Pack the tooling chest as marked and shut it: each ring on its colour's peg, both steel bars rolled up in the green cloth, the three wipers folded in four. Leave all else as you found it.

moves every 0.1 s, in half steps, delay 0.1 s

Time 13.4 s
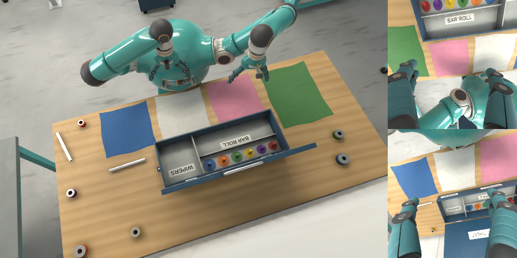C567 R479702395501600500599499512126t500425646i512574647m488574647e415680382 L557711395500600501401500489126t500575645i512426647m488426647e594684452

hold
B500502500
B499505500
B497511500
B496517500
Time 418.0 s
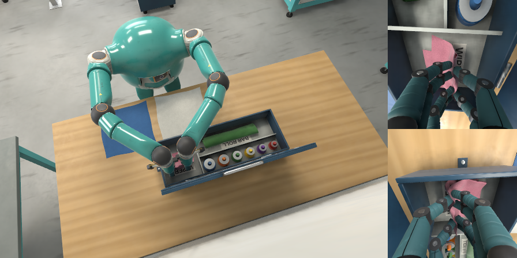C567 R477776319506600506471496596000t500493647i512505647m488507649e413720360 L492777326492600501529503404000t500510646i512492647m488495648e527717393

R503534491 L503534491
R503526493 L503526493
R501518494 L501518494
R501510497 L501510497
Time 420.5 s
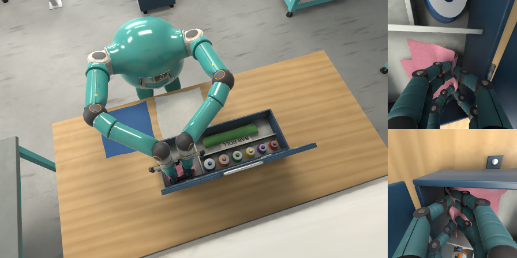C567 R480781311514596478472525593000t500493646i512506647m488506648e405718359 L494782317500597474528475407000t500510646i512492646m488495648e533715395

Rt500487500i500513500m500512499 Lt500510499i500490500m500487499
Rt500486501 Lt500509500m500489500
Rt500488501i500504500 Lt500504500m500495500
Rt500489501i500501500m500501500
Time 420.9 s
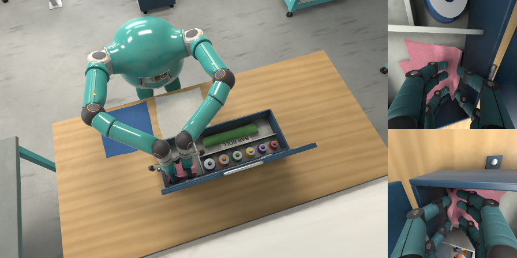C567 R479781312515596475472528592015t500485644i512518646m488518646e404717359 L494783318501596472528473408019t500519645i512483646m488483646e534715396

Rt500489502
R501502490t500489502
Rt500489502
hold
Rt500489502
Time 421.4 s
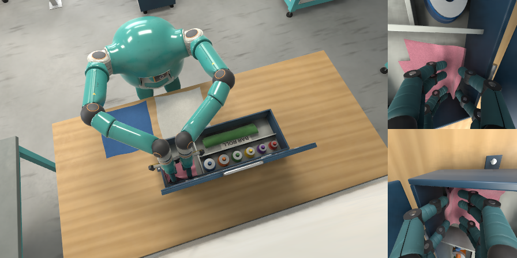C567 R479781312515596474472529592019t500482644i512518646m488518646e403717359 L494782318501596472528473408021t500520645i512482646m488482646e534715396

Rt500489503
Rt500488503
L501504494
hold
Rt500490502 L501504494
hold
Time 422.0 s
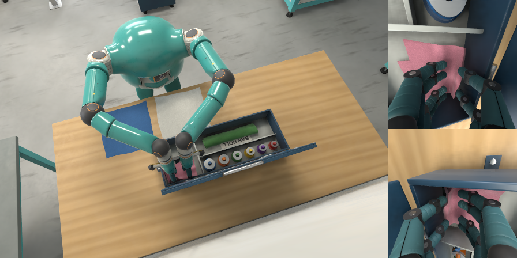C567 R479781312515595474472529592021t500480646i512518646m488518646e403717359 L494783317501596472528473408020t500519645i512482646m488482646e533715395

hold
R501492487 L502494496
R501482487506500501500t500491502 L502484496
R501470487 L501470497503500501500t500501501e492482503
R501462490507500503500 L500464500506500501500
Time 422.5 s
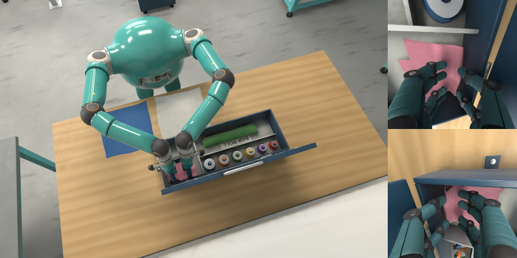C567 R479778312515596476472528592022t500479646i512518646m488518646e404716359 L495779317501596472528473408020t500519645i512482646m488482646e533713396

R499458498508500502500 L501460504506500501500
R497460507508500502500t500495501 L499462510507500503500
R493462512509500503500t500498500 L499464517508500502500
R492464520509500503500t500504499 L498466523509500503500
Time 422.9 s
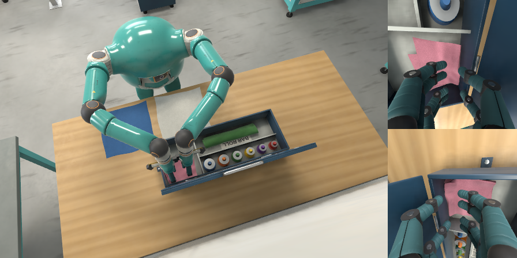C567 R478769313513597481471522593028t500473647i512518646m488518646e405712360 L494771319500597477528478407021t500520646i512482646m488482646e532710397

R489466524509500503500t500507498 L498466526509500503500
R488466525511500502500t500507498 L496468527509500503500
R488468522511500502500t500505499 L496468527508500502500
R488468522508500502500 L498468526508500502500
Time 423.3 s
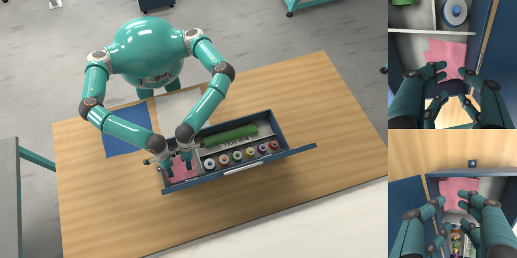C567 R476762318511599488471514595021t500480645i512518646m488518646e404709361 L494764325497599483529485405021t500520646i512482646m488482646e533706399

R492474520507500503500 L499474520508500502500
R493482514507500503500 L498484516
R497492507 L498492508503500501500
hold
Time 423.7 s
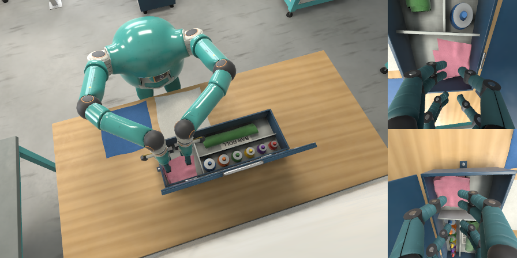C567 R474758321510599492471510595020t500481645i512518646m488518646e403707362 L493760328496599487529489405021t500520646i512482646m488482646e533705400

hold
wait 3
L499498503
hold
hold
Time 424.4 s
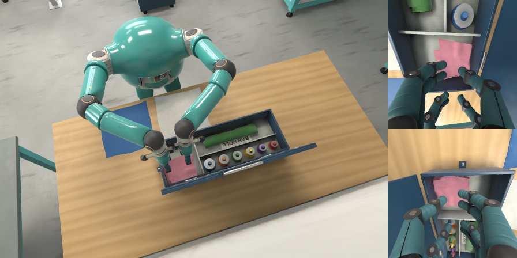C567 R474758321510599492471510595020t500481645i512518646m488518646e403707362 L493759329496599488529489405021t500520646i512482646m488482646e534704400

hold
B499500500
B491500501
B477502502
B461503503
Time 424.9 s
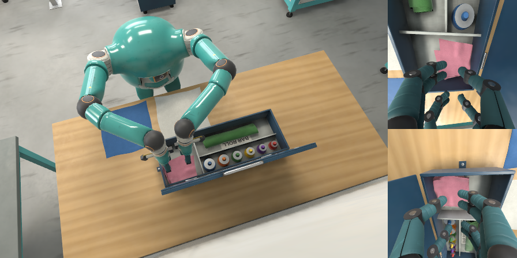C567 R474758323509599493471510595020t500481645i512518646m488518646e403707366 L493760330496599488529490405021t500520646i512482646m488482646e533704404

B451504504
B447504505
B452504504
B463503503
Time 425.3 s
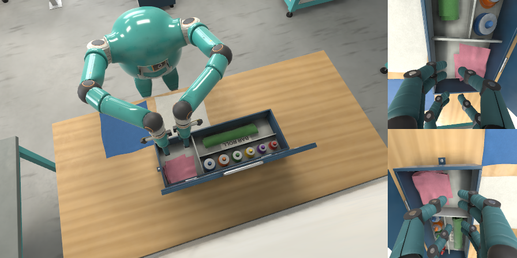C567 R472757342510599492470510595020t500481645i512518646m488518646e401707381 L491759350496599487530489405021t500520646i512482646m488482646e530704421

B478502502
hold
hold
hold
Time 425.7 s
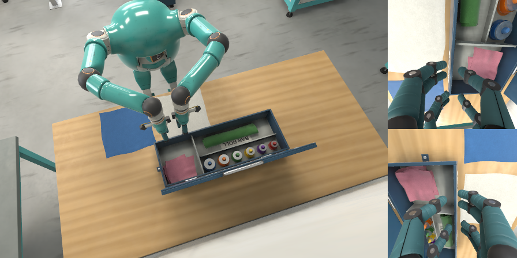C567 R471757354510599492469511594020t500481645i512518646m488518646e399707392 L489759362497599487531489405021t500520646i512482646m488482646e529704433

hold
hold
hold
hold
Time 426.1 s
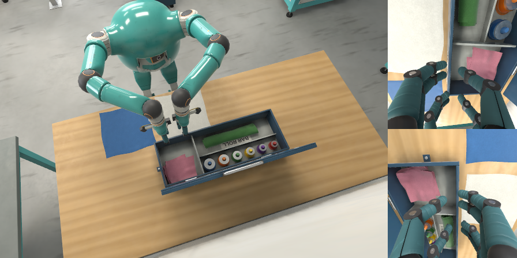C567 R471758352510599492469510595020t500481645i512518646m488518646e399707391 L490759360496599487531489405021t500520646i512482646m488482646e529704432

R499502503501504502500t500496500i500504500m500504500 L501502516502504499500t500503499i500497500m500496500
R499502506504510502500t500492500i500508500m500508500 L502502539504508499500t500507499i500492500m500492500
R499502510506514506500 L505502562508514497500
R498502511509518506500 L507506577509518496500t500505500
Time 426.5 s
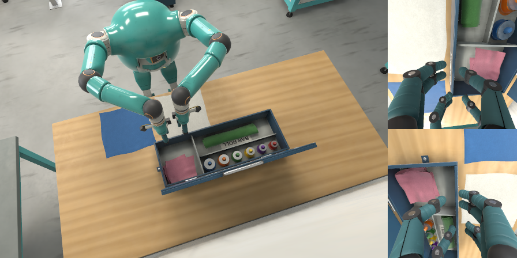C567 R471758353508599494474508596029t500476646i512523646m488522646e401707392 L490760366497599490526491404029t500524645i512478646m488478646e534703435

R497504514509520506500 L507506584512518497500
R497504514509520506500 L506506585512518497500
R501504516509520506500 L503506584512520497500
R505504516508520504500 L502508583512520497500
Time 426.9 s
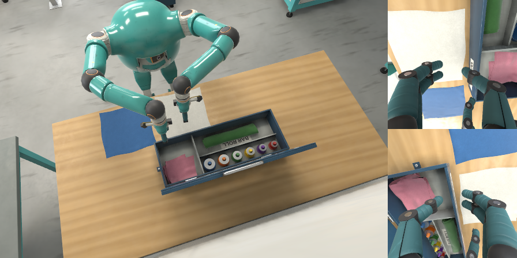C567 R470759356503600500488500599036t500473646i512526646m488526646e403708392 L491761384499600498512498401036t500527645i512474646m488474646e542701442

R508506516505524504500 L498508570509524499500e523492523
R510506515502528503500 L495506558506528498500
R513504516501530502500 L493504548503530498500
R513506516501530502500 L491506542502530499500
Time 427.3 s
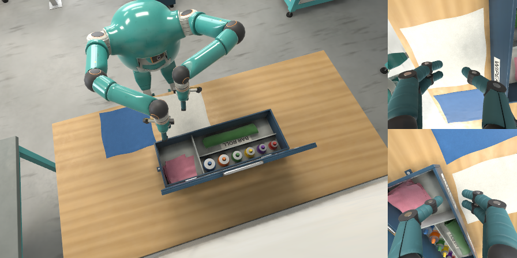C567 R472760360500600503507497600036t500473646i512526646m488526646e406707393 L490762399500600503493503400036t500527645i512474646m488474646e547700446

R515506516500532500500 L489506538503532501500
R518506517500532500500 L488506537503534501500
R519506518500532500500 L486506538500532500500
R519506518500532500500 L486506538500532500500
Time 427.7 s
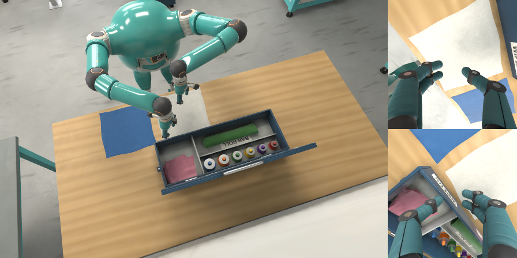C567 R475761363501600503530497595036t500473646i512526646m488526646e407707394 L488764407501600504470504405036t500527645i512474646m488474646e548701448

R519506518500534500500 L488506537500532500500
R518506517500532500500 L488506532500532500500
R518506517499532498500 L488506529500532500500e499496503
R519506514499532498500 L489508527502532499500
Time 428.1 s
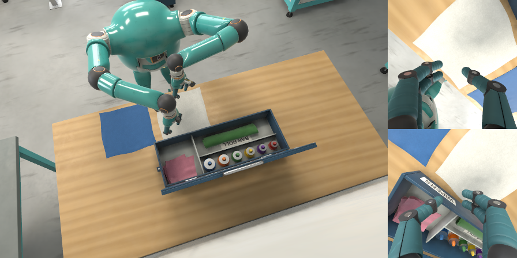C567 R479763367501600503552497585036t500473646i512526646m488526646e409706395 L485765415502600503448503415036t500527645i512474646m488474646e549701449

R517506515500532500500 L489506524502532499500
R519508514500532500500 L490506518501532502500
R518508512500532500500 L493506514501532502500
R516508513500532500500 L494506513500534500500
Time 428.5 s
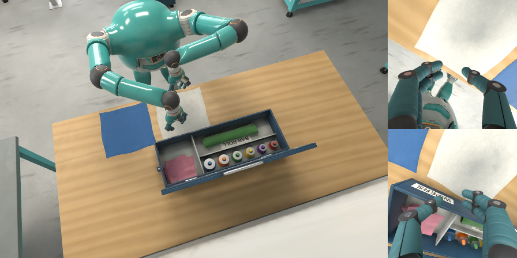C567 R483764370502600502569497572036t500473646i512526646m488526646e411706395 L483766419502600502431503428036t500527645i512474646m488474646e549701448

R515506512500532500500 L493506512500534500500
R517506511498532501500 L494506509500532500500
R517506511498532501500 L493508507500532500500
R515508512500532500500 L493508507500532500500e501502497
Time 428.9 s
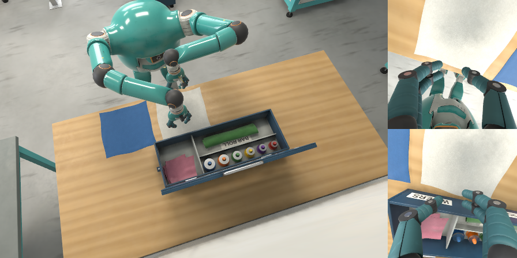C567 R487766373502600501586497550036t500473646i512526646m488526646e415705397 L481768422503600502414503450036t500527645i512474646m488474646e549703447

R515508512500532500500 L493506507501532502500e499500498
R517508511500532500500 L494504506500530500500
R513506508498526501500 L496504505500526500500
R509504506498518501500 L498504504500518500500
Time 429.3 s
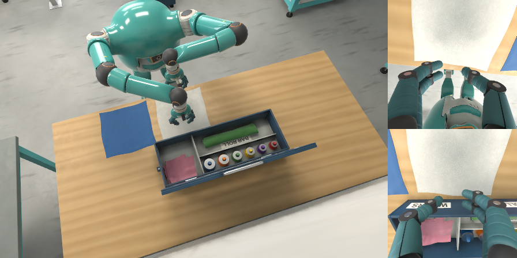C567 R490767376502600501596498529036t500473646i512526646m488526646e418705398 L480769423503600501404503471036t500527645i512474646m488474646e549704446

R505502504500510500500 L499502503500510500500
hold
hold
hold
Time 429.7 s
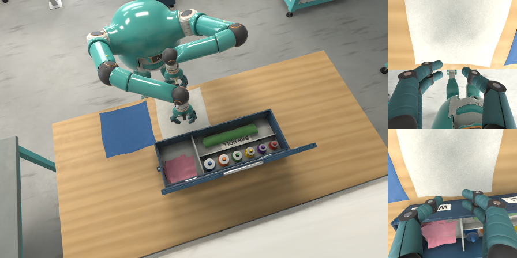C567 R491768376502600501597498522036t500473646i512526646m488526646e419705399 L480769424503600501403503478036t500527645i512474646m488474646e549704446

R502510499 L500510500
R503520498 L500522500
R505534497 L502534499
R504544495 L501542497
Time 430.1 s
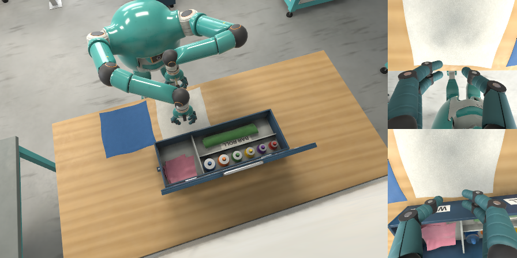C567 R492772376502600501597498522036t500473646i512526646m488526646e419707398 L480773424503600501403503477036t500527645i512474646m488474646e549706445

R505548497 L501546497
R507548496 L503548498
R507548496e511518498 L503548498e503520493
R504546495 L502546499e499518491
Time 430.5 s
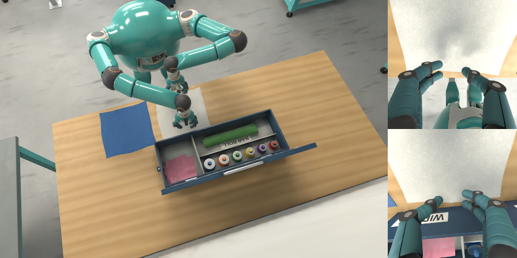C567 R493781375502600501597498522036t500473646i512526646m488526646e421711397 L480782423503600501403503477036t500527645i512474646m488474646e549710443

R502536499 L500538500
R500526500 L500526500
R500514500 L500512500
hold
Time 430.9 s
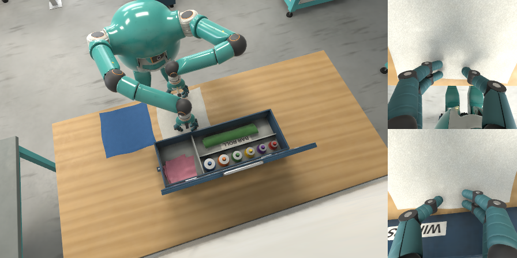C567 R493788375502600501597498522036t500473646i512526646m488526646e422715397 L481790423503600501403503477036t500527645i512474646m488474646e549714441

L500500500
hold
R500500500
R500502500 L500504500
R500506500 L500506500
R500508500 L500508500
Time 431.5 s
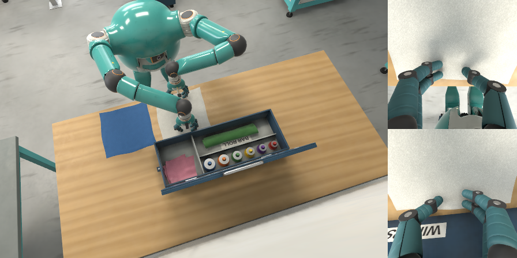C567 R493789375502600501597498522036t500473646i512526646m488526646e422715397 L481790423503600501403503477036t500527645i512474646m488474646e549715441

R500508500 L500508500
hold
R500504500 L502506499500500500500
Lt500502501
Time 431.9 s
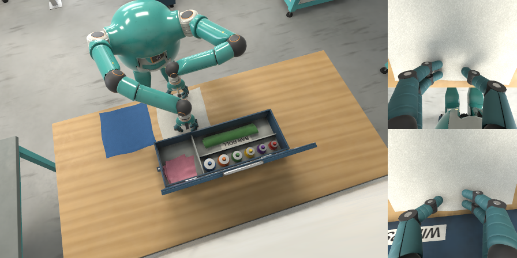C567 R493789375502600500597498522036t500473645i512526646m488526646e422715396 L480791423502600500403502477035t500526645i512474646m488474646e549715441

hold
Rt500504500i500497500m500497500 Lt500498501i500503500m500504500
Rt500505500i500496500m500496500 Lt500496500i500504500m500505500
hold
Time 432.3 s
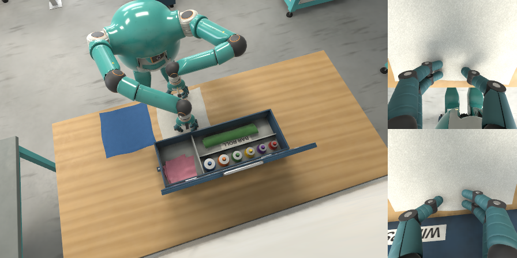C567 R493789375502600500597498522032t500475645i512524646m488524646e422715396 L480791423502600500403502478032t500525645i512476646m488476646e550715441

Rt500505500i500496500m500496500 L503506501t500496500i500504500m500505500
Rt500505500i500496500m500496500 Lt500496500i500504500m500505500
Rt500505500i500496500m500496500 Li500504500
Rt500505500i500496500m500496500 Lt500496500i500504500m500505500
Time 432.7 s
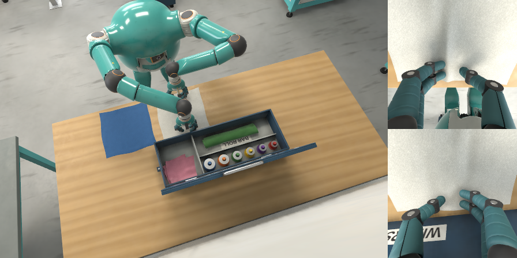C567 R493789375502600500597498522024t500479646i512520646m488520646e422715396 L480791423502600500403502477023t500521645i512480646m488481646e550715441

Rt500505500i500496500m500496500 Li500504500m500505500
Rt500505500i500496501m500496501 Lt500497500i500504500
Rt500505500i500496501m500496501 Lt500497500i500504500m500504500
Rt500506500i500495500m500495500 Li500504500m500504500
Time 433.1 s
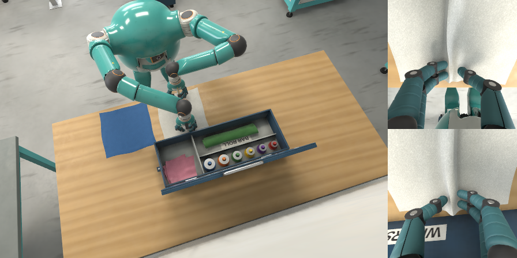C567 R493789375502600500597498522015t500484646i512516647m488516647e422715397 L480791423502600500403502477016t500518645i512484646m488485646e550715441

Rt500506500i500494500m500495500 Lt500497501i500504501m500504501
Rt500506500i500494500m500494500 Lt500497501i500504501m500504501
Rt500506500i500495500m500495500 Li500505500m500505500
Rt500506500i500494500m500495500 Lt500495500i500506500m500506500
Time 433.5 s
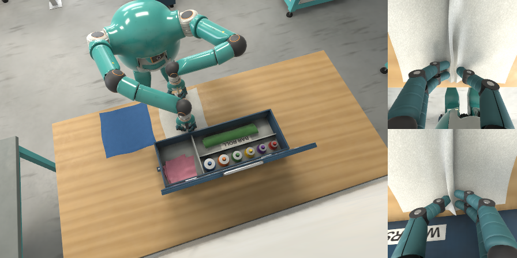C567 R493789375502600500597498523003t500490646i512510647m488510647e422715396 L480791423502600500403502477010t500516646i512488647m488489647e549715441

Rt500506500i500494500m500495500 Lt500499500i500506500m500506500
Rt500506500i500494500m500494500 Lt500501500i500506500m500505500
Rt500502499i500493499m500494499 Li500506500m500505500
Ri500498499m500493499 Li500506499m500505500
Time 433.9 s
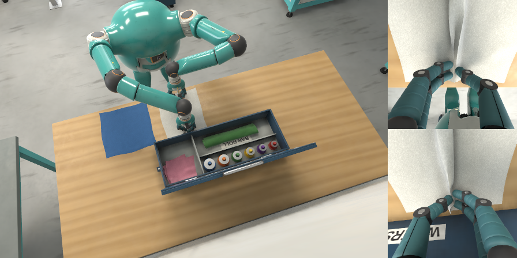C567 R493789375502600500597498522000t500493647i512508648m488508648e422715397 L481791423502600500403502477003t500514645i512494647m488495647e550715441

Rt500506497i500495498m500495498 Lt500498499i500502498m500502499
Rt500512495i500492496m500492496 Lt500492497i500505497m500505497
Rt500517493i500488495m500489495 Lt500487496i500508496m500508496
Rt500518492i500487494m500488494 Lt500487495i500509496m500509496
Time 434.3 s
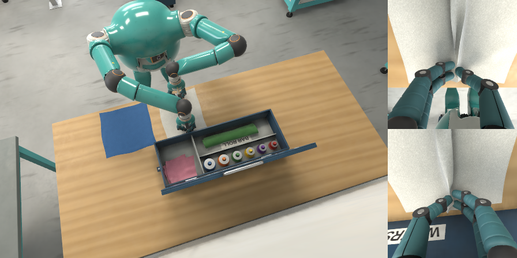C567 R493789375502600500597497523000t500492646i512507648m488507647e422715396 L480791423502600500403502477000t500512644i512497646m488498646e549715441

hold
hold
hold
R499498498 L501496502
R499488498 L501488502
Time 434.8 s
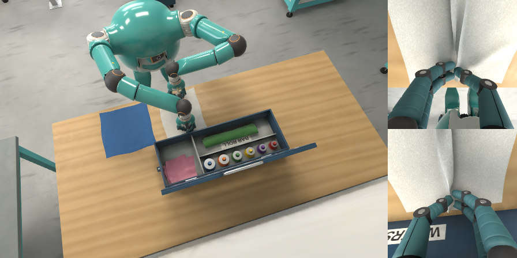C567 R493789375502600501597498522000t500493647i512507648m488507647e422715396 L480791423502600500403502477000t500511644i512497646m488498646e549715441

R501476497 L500476500
R502464499 L500464500
R503460501 L501460502
R503460501 L504462502
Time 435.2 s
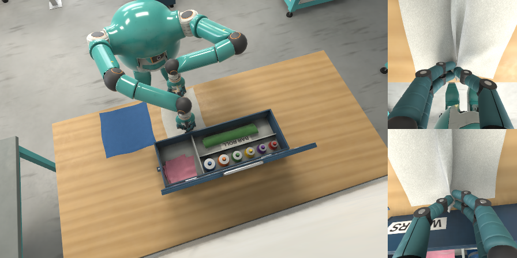C567 R493782375502600501597498523000t500493647i512507648m488507647e422712397 L481784423502600500403502477000t500511644i512498646m488498646e550712443

R506462501 L506464501e503476515
R508462502 L507462503
R509464503 L508462504
R508464502 L509462503
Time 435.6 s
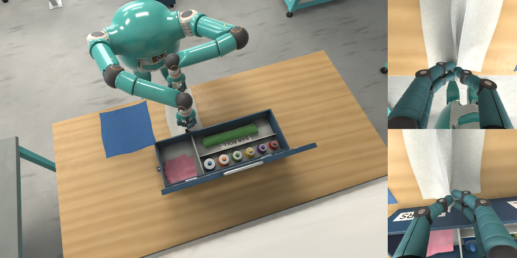C567 R495774375502600501597498523000t500493647i512507648m488507647e423709399 L482776424502600500403502477000t500511644i512498646m488498646e551707446

R510462501 L511464502
R511462502 L511464502
R511464502 L509464503
R511464502 L509464503
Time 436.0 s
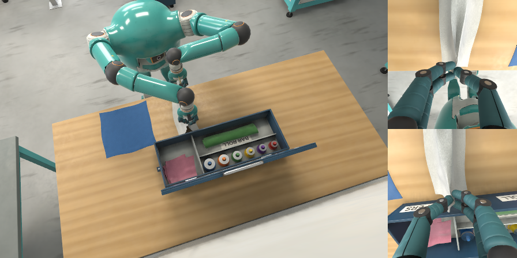C567 R497766376502600501597498523000t500493646i512507648m488507647e426707402 L484768424502600500403502477000t500511644i512498646m488498646e553704450

R509462503 L509464503
R508464502 L509464503
R508472502 L507470503
R506480501 L504480502
